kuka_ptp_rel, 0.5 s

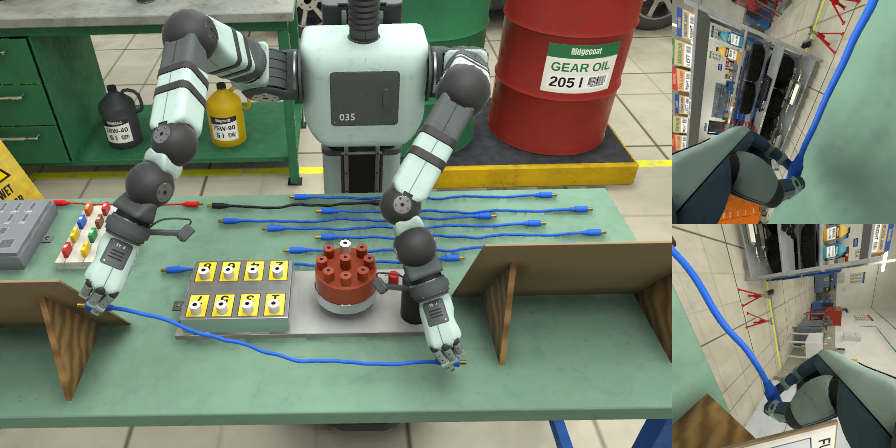R joints 134 18 9 75 34 -5 -48, 652 -423 203, 1 -57 -82, 100 1 1, 4, tips 11 27 105, 13 49 106, 6 38 53, -8 36 47. L joints 113 -8 29 72 49 5 -13, 644 126 51, 6 38 -92, -100 -2 -7, 4, tips 13 -27 104, 13 -49 105, 6 -37 53, -9 -36 48. Torso joints 694. Base. Camera 1279 -41 856, -78 -2 -63, -1 100 -2

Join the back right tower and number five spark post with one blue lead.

R: PTP_REL {A1 -0.14, A2 10.21, A3 4.59, A4 -7.39, A5 -8.37, A6 -14.18, A7 0.43}
R: GRIP(0.0)
L: PTP_REL {A1 3.33, A2 11.20, A3 4.73, A4 10.40, A5 -9.47, A6 5.00, A7 5.45}
L: GRIP(0.0)
L: SET_thumb({thumb_x -1.1, thumb_y -0.6, thumb_z -0.7})
L: SET_middle({middle_x 0.0, middle_y -0.9, middle_z -1.0})
L: SET_ring({ring_x 0.0, ring_y -0.8, ring_z -1.1})
